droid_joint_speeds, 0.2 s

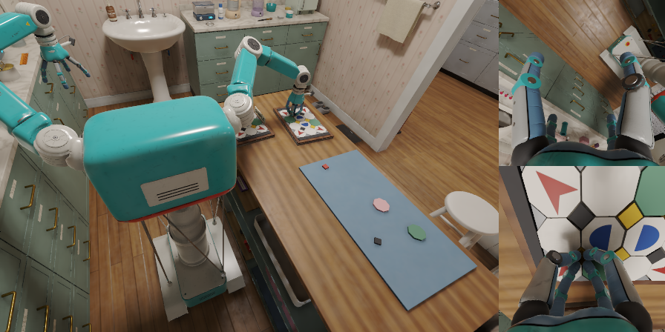R joints 105 46 126 91 71 66 -57, 269 -681 36, -1 1 -100, -64 77 1, 9, tips 0 -11 123, 12 0 123, 0 11 123, -12 0 122. L joints 119 66 -93 83 -61 97 -49, 499 282 274, 0 0 -100, 0 -100 0, 126, tips 0 73 123, 73 0 123, 0 -73 123, -73 0 123. Torso joints 340. Base. Camera -598 10 768, 60 -32 -74, -41 -91 6

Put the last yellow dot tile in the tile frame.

[0.06, -0.01, -0.07, 0.01, -0.04, 0.05, 0.01, 0.86, 0.000, -0.056, 0.019, 0.075, 0.000, 0.025, 0.000, 0.075, 0.025, -0.070, 0.000, 0.025, 0.00, 0.00, 0.00, 0.00, 0.00, 0.00, 0.00, 0.00, 0.000, 0.000, 0.000, 0.000, 0.000, 0.000, 0.000, 0.000, 0.000, 0.000, 0.000, 0.000, 0.000, 0.000, 0.000, 0.00]
